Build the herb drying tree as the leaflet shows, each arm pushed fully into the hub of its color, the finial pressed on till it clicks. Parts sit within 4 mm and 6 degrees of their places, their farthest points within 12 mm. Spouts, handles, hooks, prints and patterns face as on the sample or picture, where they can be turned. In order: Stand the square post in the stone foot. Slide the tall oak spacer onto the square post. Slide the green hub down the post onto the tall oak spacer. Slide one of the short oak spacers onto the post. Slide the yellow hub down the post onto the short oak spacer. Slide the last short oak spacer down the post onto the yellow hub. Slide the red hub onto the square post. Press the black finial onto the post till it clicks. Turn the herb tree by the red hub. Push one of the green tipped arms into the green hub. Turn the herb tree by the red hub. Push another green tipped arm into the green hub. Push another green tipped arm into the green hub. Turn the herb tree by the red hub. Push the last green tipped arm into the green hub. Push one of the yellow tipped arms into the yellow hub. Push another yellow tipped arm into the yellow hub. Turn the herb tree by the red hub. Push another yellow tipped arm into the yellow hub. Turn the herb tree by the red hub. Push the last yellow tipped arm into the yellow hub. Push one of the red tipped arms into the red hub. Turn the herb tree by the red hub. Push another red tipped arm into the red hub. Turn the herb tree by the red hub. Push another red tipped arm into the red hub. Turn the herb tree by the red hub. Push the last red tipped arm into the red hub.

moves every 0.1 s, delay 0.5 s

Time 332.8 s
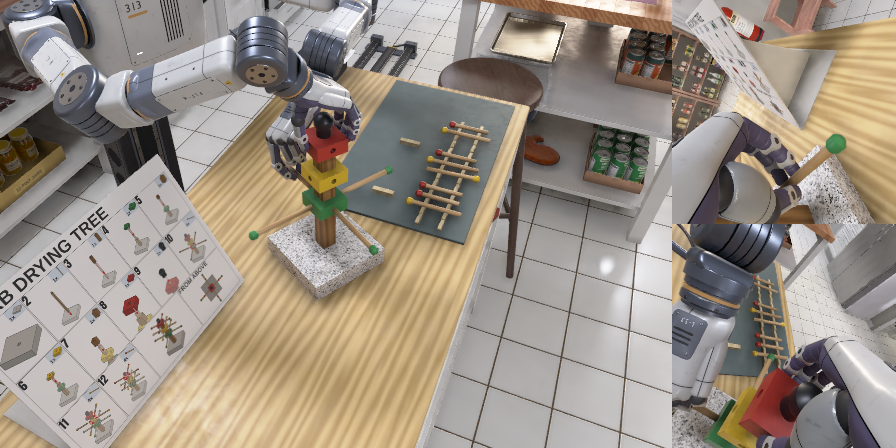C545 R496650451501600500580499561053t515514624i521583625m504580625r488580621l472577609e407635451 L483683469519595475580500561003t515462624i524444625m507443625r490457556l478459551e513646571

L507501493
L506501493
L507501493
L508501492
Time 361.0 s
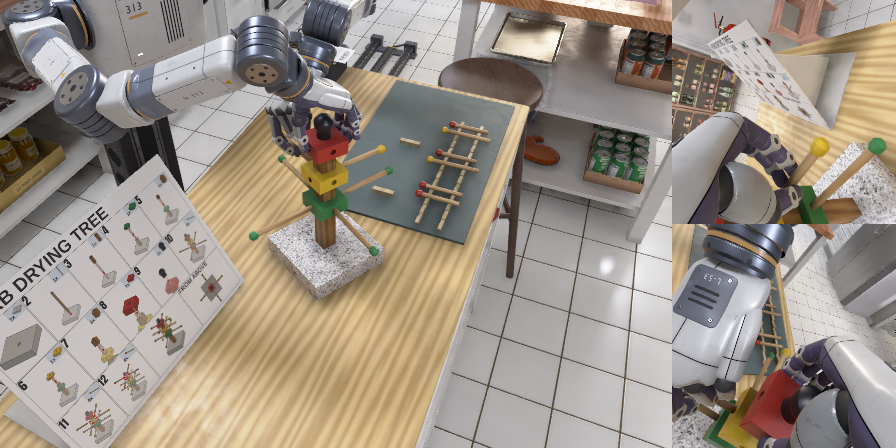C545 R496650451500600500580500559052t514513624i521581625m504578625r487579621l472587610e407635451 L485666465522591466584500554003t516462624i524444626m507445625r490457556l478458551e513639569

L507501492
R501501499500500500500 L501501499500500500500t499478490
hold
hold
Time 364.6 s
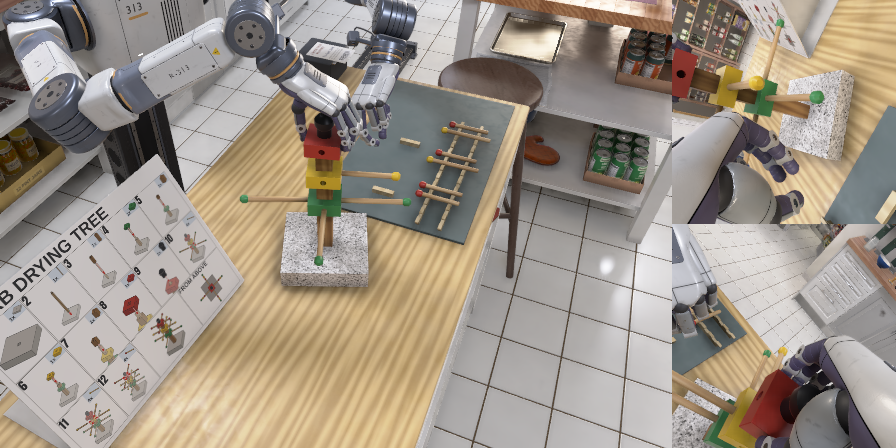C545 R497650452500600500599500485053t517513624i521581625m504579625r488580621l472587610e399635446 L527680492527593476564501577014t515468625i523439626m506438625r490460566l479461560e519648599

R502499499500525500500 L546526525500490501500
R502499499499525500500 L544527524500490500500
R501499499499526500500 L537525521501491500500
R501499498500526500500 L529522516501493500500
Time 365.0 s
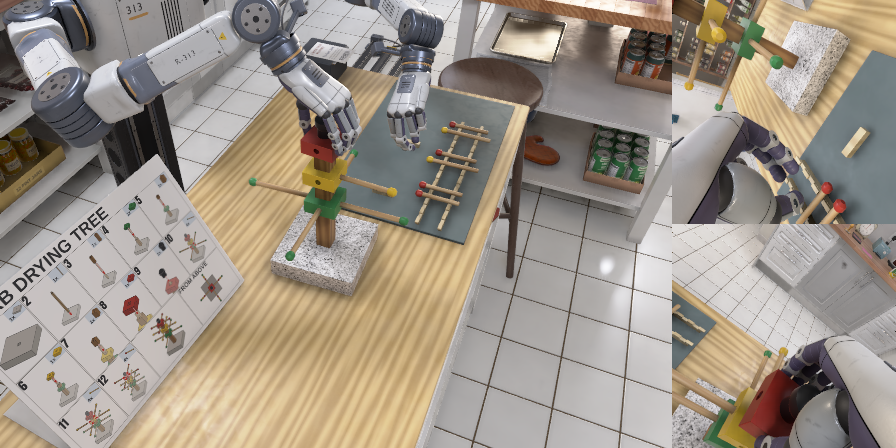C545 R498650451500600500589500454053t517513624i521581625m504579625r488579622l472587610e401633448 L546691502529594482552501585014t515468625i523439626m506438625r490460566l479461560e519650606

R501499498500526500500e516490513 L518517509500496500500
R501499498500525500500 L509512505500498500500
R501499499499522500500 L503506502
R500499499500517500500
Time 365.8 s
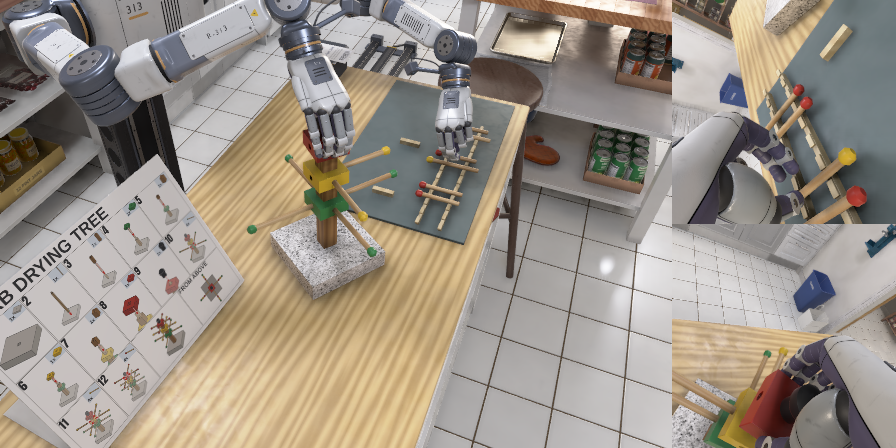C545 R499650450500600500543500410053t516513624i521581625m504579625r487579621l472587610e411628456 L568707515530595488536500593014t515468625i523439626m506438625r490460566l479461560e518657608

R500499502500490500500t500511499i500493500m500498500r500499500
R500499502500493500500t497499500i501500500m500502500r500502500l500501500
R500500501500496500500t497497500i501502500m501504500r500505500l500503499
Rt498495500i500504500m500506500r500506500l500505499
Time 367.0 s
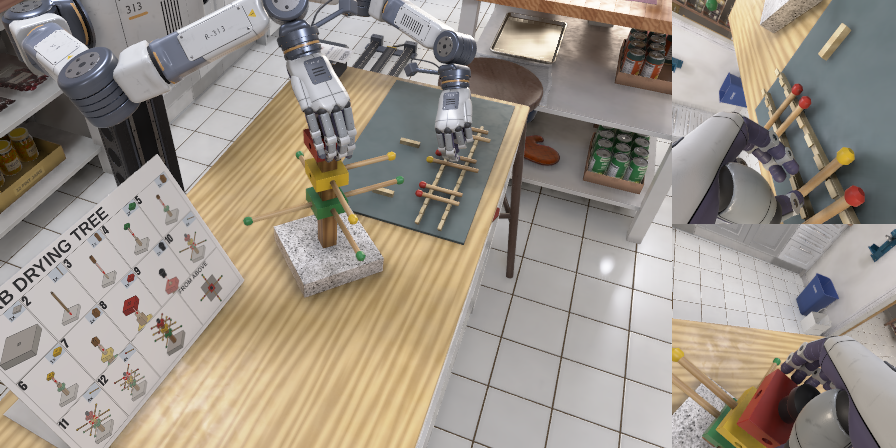C545 R499649451500600500551500414078t516500624i521595625m504591625r487591622l472595607e409628454 L568707515531594488536500593014t515468625i523439626m506438625r490460566l479461560e518657608

hold
hold
R500498500 L501502500
R500495500 L501505500
R500491500499498500500 L500509499
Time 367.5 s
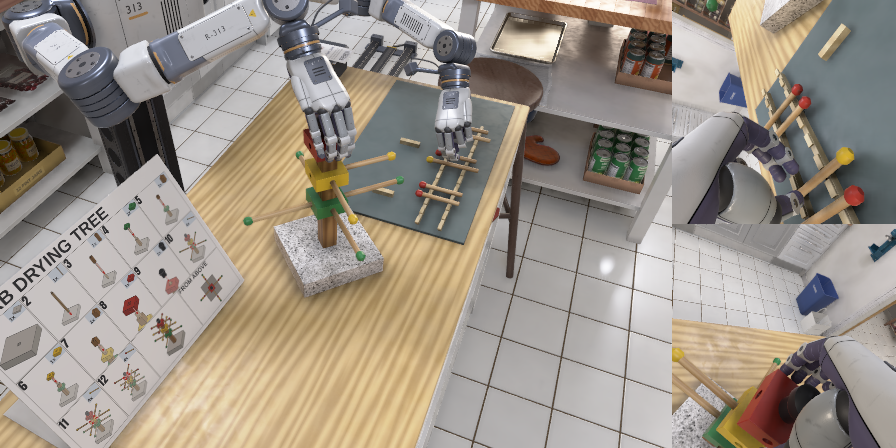C545 R499649451500600500551500414074t515502624i521591625m504591625r487592621l472593608e409628454 L568706515531594488536500593014t515468625i523439626m506438625r490460566l479461560e518656608

R500488500499496500500 L500513499501501500500
R500487500500491500500 L500514499
R500489500500486500500e492494495 L500514499
R500493500500482500500 L501511500
R500497500500481500500 L500507500t500494500i500506500m500505500
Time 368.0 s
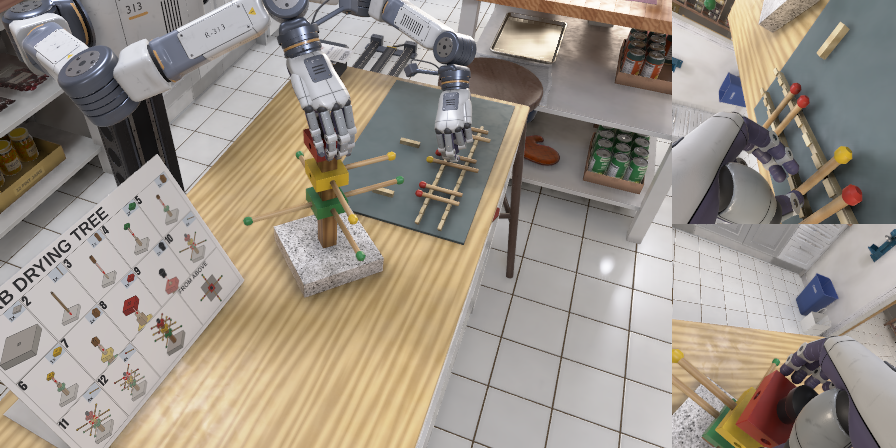C545 R499648451500600500552500414074t515502624i521591625m504591625r487592621l472593608e409628454 L568708515530594488536500593014t515468625i523439626m506438625r490460566l479461560e517657608

R500499500500484500500
R500500500500489500500 L500501500i500506500m500505500
R500500500500494500500 Lt500499500m500506500
Lt500493498i499504499m500503499
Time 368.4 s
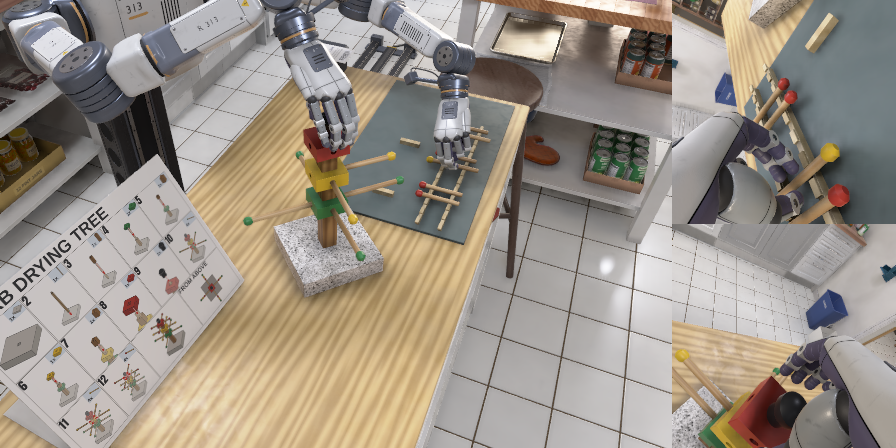C545 R499643451500600499565500424074t515502624i521591625m504591625r487592621l472593608e407626453 L568714515530595488537500593014t515468625i523439626m506438625r490460566l479461560e517660606

Lt502484494i498508496m499506496r500500498l500500498
Lt503474490i498512495m499509494r500500497l501500497
Lt503474489i498513495m499511494
R500500500500498500500 L500499500i497513495r500500497l501499497
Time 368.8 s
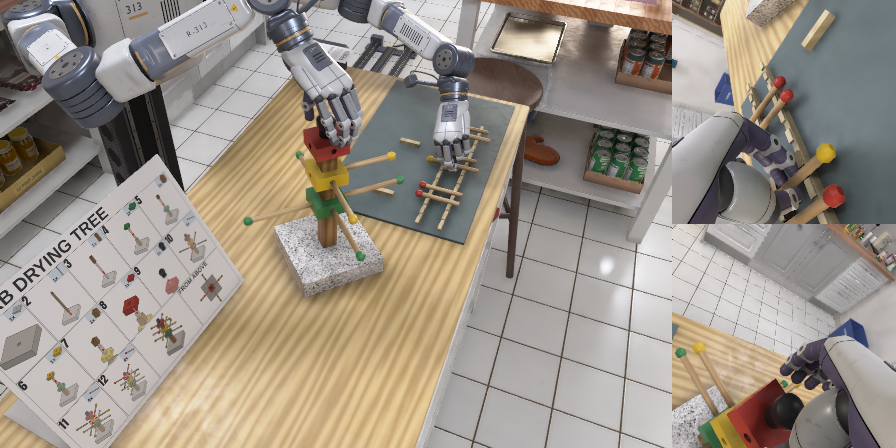C545 R499643451500600499577500437074t515502624i521591625m504591625r487592621l472593608e405627451 L568714515530595488537500593006t515465625i524444626m506443626r490460566l479461560e517660606

R500500500500494500500 L500496500r500500497
R499500500501488500500 L499491499l500500498e501494502
R499500501501481500500 L498485499i498514494r500500497l500500498e502490503
R499500500500474500500 L492480496500502500500
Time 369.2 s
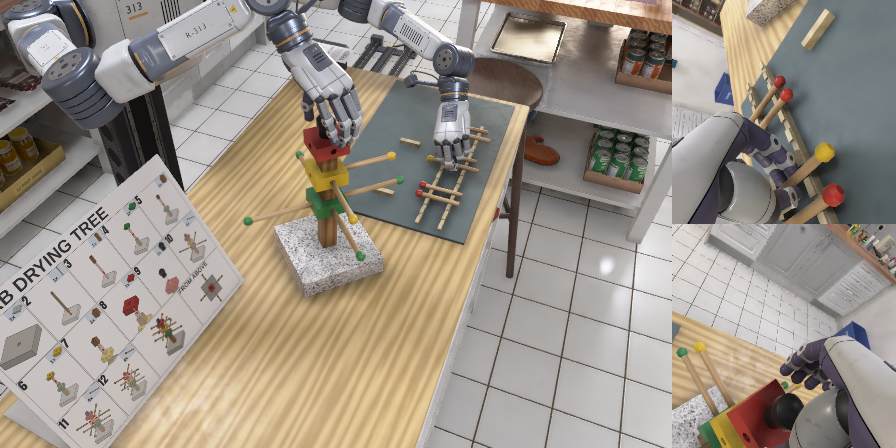C545 R499643451500600499577500437074t515502624i521591625m504591625r487592621l472593608e405627451 L568714515530595488537500593003t515462624i525444626m506444625r490460563l479461557e517660606

R499500500500468500500 L484476493500505500500r500499497l500499498
R499501500501464500500 L473475487499508499500
R499501500501463500500 L463474482499511499500
R499501500500466499500 L455474479499513499500i496512495m499512494r500499499l500499498
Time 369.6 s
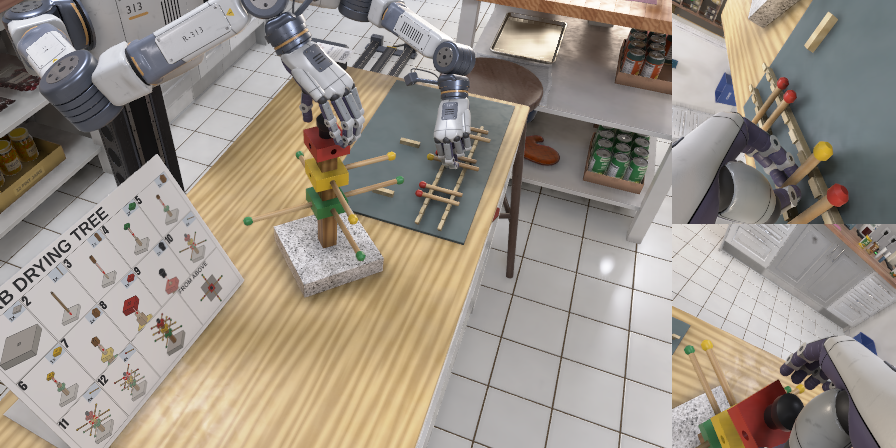C545 R499643451500600500586500449074t515502624i521591625m504591625r487592621l472593608e403629450 L568711514530595488537500593003t515462624i523444626m506444625r490460560l479460555e517658607

R499502501500473500500 L452474477499514500500e502491495
R498504501500477500500 L450475477499515500500e502491492
R498508502500479500500 L449475476499515500500r499499499e502491488
R497511501500482500500t500505500i500495500m500495500r500495500l500495501 L449475476499515499500
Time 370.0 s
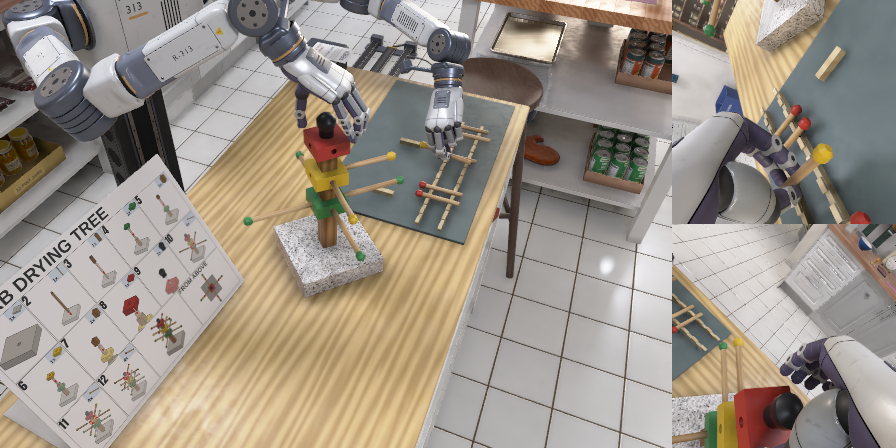C545 R499643451500600500600500493074t515502624i521591625m504591625r487592621l472593608e402632448 L558702510530594485546500589003t515462624i525445625m506443625r490459558l478459553e518655608

R497512501500487500500 L449475476499515499500
R497510501500492500500t500505500i500495500m500495500r500495500l500494501 L449475476499515500500
R498507501500496500500t500505500i500495500m500495500r500495500l500494500 L450475477500514500500
R499504501500498500500t500505500i500495500m500495500r500495500 L450475477499514500500e500488473
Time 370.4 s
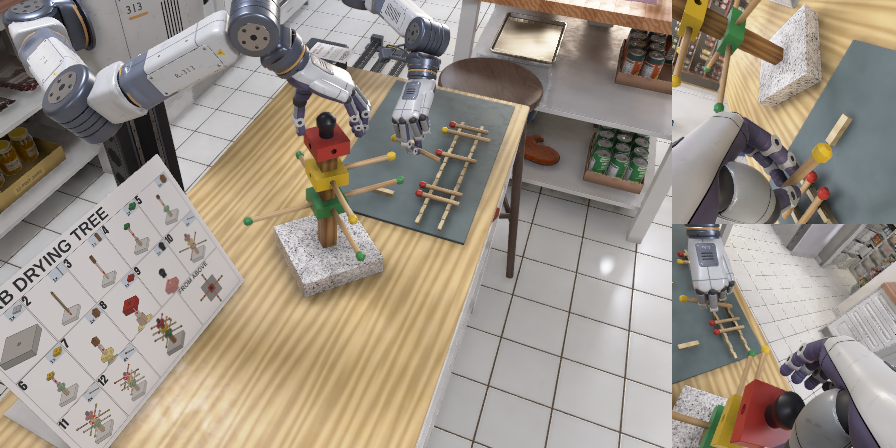C545 R498645451500600500596500527074t515502624i521591625m504591625r487592621l472593608e404634449 L539692501527594478562500578003t515462624i524445626m506444625r490458557l478458551e519651605

Rt500505500i500495500m500495500r500495500l500496500e498498499 L450474476499515499500e498489471
Rt500505500i500495500m500495500r500495500l500495500 L451475476499515499500e496490467
Rt500499500i500501500m500498500r500495500l500495500 L453475475499514499500e495490466
Rt500513499i500494499m500498499r500495500l500498500 L459480477499512500500e494491469
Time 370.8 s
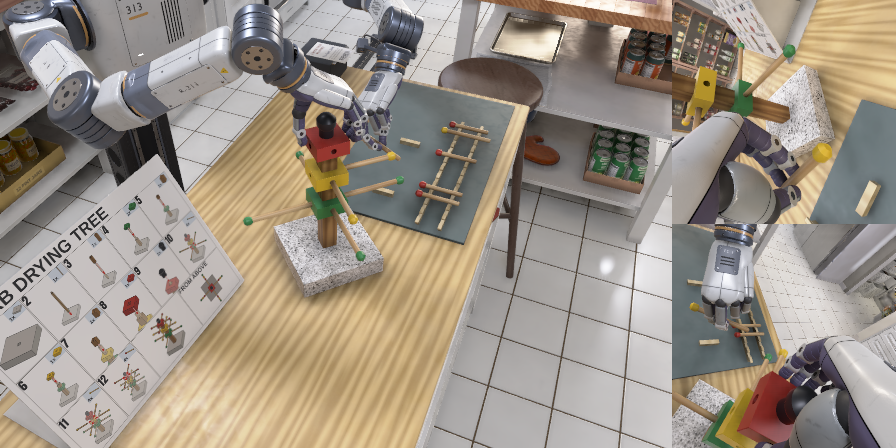C545 R497649452500600500592500540062t515508624i521585625m504585625r487586621l472585609e404637449 L518682491523593472577500564003t515462624i524445626m506444625r490458556l478458551e519649597

Rt501527496i500488499m500495499r500498500 L468484479499510500500t504476489i496513494r500499499e493493470
R501499500t502537492i500482497m500492498r501497500 L480487483499507500500e494492478
R500503500m500491498r501496499 L490495488500504500500e495497484
R499503500t501535492i499478497m500489498l500498500 L497497493e498498492
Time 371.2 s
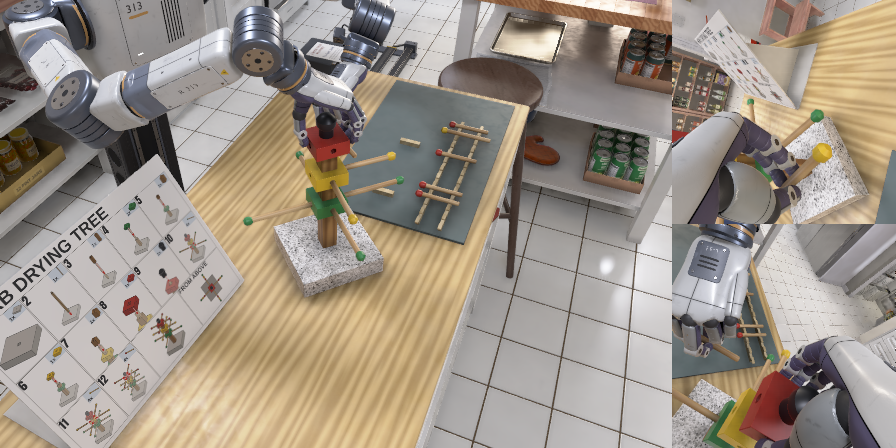C545 R497649452500600500591500541057t516509624i521581625m504581626r487581622l472579609e404636449 L499672482518592466588500548003t515462624i524445626m506444625r490458556l478458551e518644585

R500504500
R500505500
Rt501535491
hold
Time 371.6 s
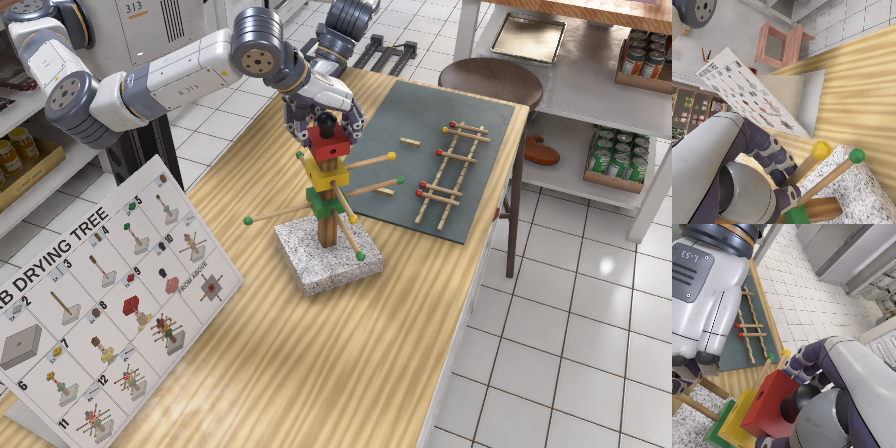C545 R497650452500600500591500540053t516513624i521582625m504580625r487581622l472579609e404636449 L489667475515592464593500538003t515462624i523444626m506444625r490457556l478458551e515642576

hold
hold
hold
Rt500535491l501498500 L501501499
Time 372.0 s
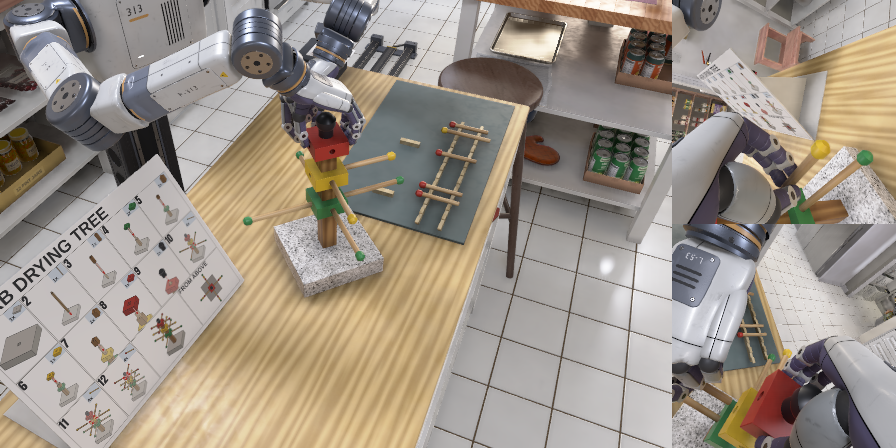C545 R497650452500600500591500540052t516513624i520581625m504579625r487580621l472577609e404637449 L489666474515592464593500538003t515462624i523444626m506444625r490457556l478458551e515642575

hold
Lt503477490i498515494
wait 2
L501501498500502500500
L501501497500504500500
L501502495501504500500
L501501494
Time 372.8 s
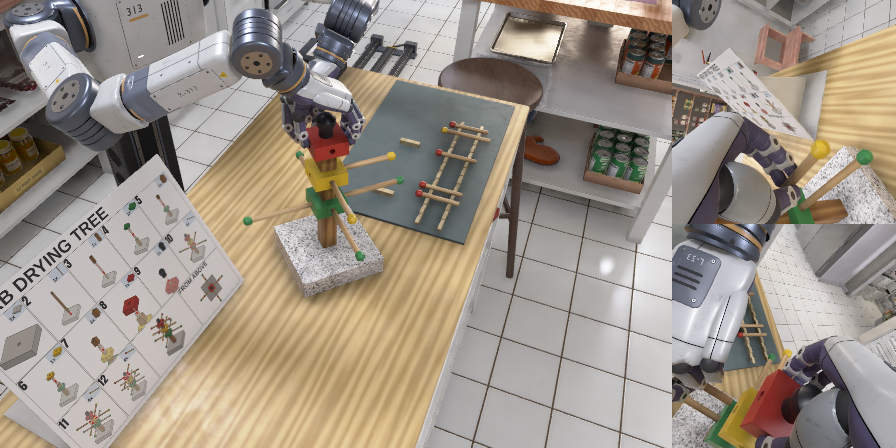C545 R497650452500600500591500540052t516513624i520581625m504579625r487580621l472577609e404637449 L489666474515592464593500538003t515462624i524444626m506444625r490457556l478458551e515642575

L502501493
L503500494
L503500494
L503500493
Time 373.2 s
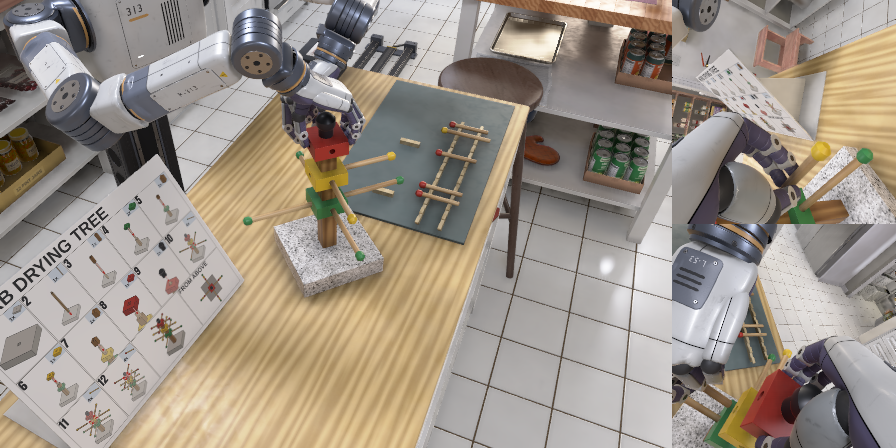C545 R497650452500600500591500540052t516513624i520581625m504579625r487580621l472577609e404637449 L489667473514592463594500535003t515462624i524445626m506444625r490457556l478458551e514642573

L503500492
L504500492
L504500491
L505501490
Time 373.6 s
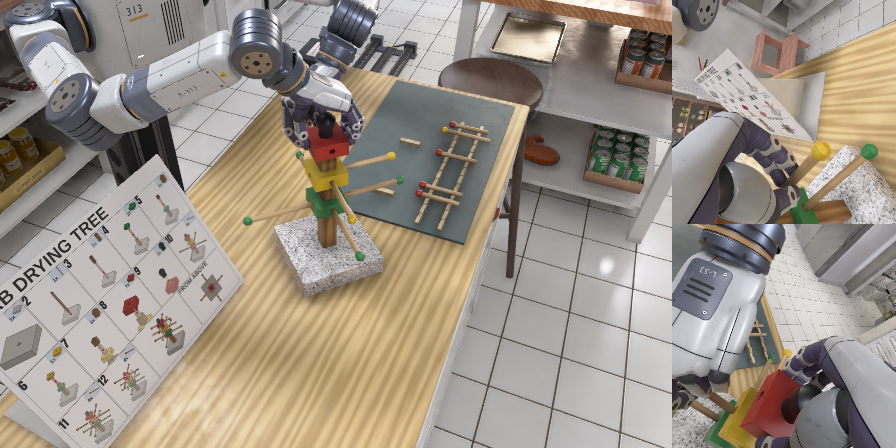C545 R497650452500600500591500540052t516513624i520581625m504579625r487580621l472577609e404637449 L490667471513592464594500534003t515462624i524445626m506444625r490457556l478458551e513642571

R501501498500500500500 L500502501500500500500
hold
hold
hold
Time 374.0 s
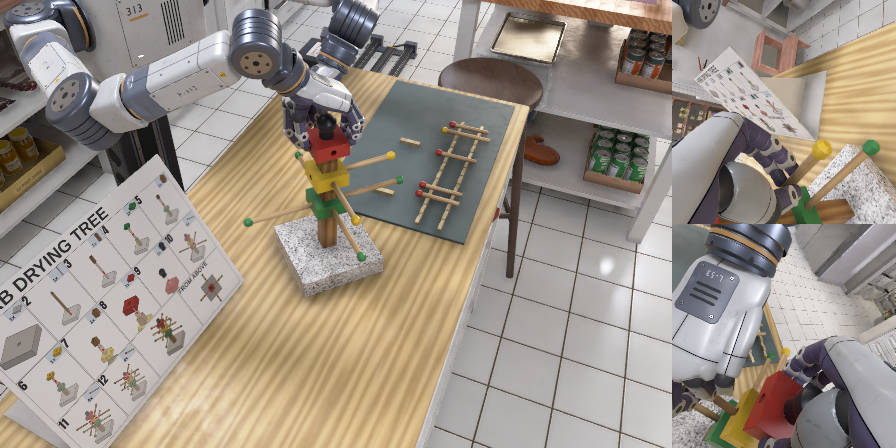C545 R497650452500600500592500540052t513513624i520581625m504579625r487581621l471577609e404637449 L490666470513593464594500533003t516462624i524445626m506444625r490457556l478458551e513642569

hold
hold
hold
L499501500
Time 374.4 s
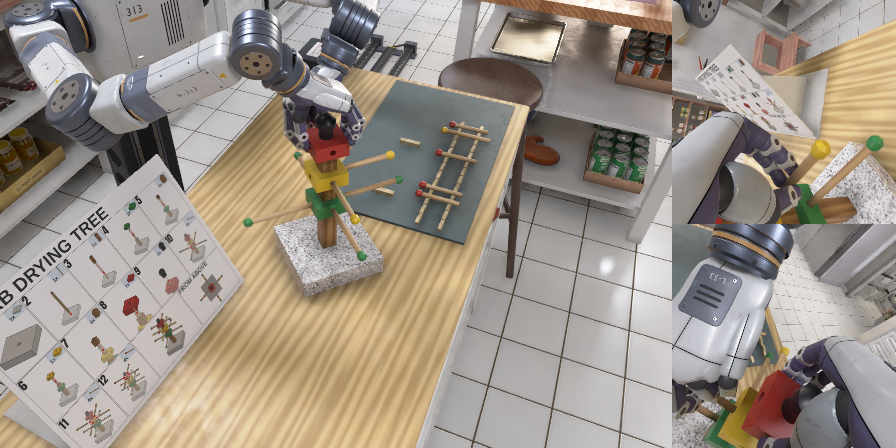C545 R497650452500600500591500541052t515513624i520581626m504579625r487580621l472576609e404637449 L490666469513592464594500534003t515462624i524445626m506444625r490457556l478458551e513642569

L499501498500498500500
L499501496501496500500
L500501495
L501501494
L503501493
Rt504536491i501480496m500491498r500495500 L504500493
